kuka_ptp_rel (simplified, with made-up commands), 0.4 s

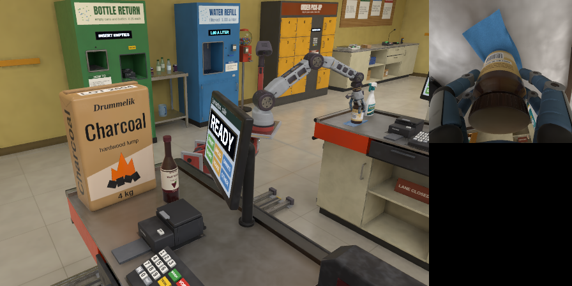R joints -35 49 66 -1 52 -90, 900 433 968, 18 11 -98, -58 81 -1, 66, tips 19 -42 147, 18 39 146, -18 42 147, -18 -44 146. Torso joints 411. Base. Camera 744 -2119 1628, -34 87 -37, 93 36 -1

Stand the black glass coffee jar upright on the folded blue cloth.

GRIP(71.3)
SET_thumb({thumb_x 0.2, thumb_y -4.2, thumb_z 0.1})
SET_index({index_x 0.0, index_y 4.3, index_z 0.1})
SET_middle({middle_x 0.0, middle_y 4.3, middle_z 0.1})
SET_ring({ring_x 0.0, ring_y -4.3, ring_z 0.1})
